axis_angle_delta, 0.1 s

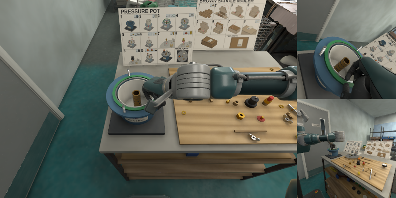R 428 -15 139, 7 5 -100, 78 61 8, 1, tips 16 34 107, 19 55 109, 7 45 63, -10 43 56, -22 42 51. Base. Head 0 52. Camera 128 -3 541, 62 0 -79, 0 -100 0

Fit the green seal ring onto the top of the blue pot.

position: 0.0 0.0 0.0; gripper: 0.8; thumb: 0.0 -0.6 0.1; index: -0.1 0.8 0.0; middle: 0.0 0.0 0.4; ring: 0.0 -0.2 0.4; little: 0.0 -0.1 0.3
base: 0.0 0.0 0.0
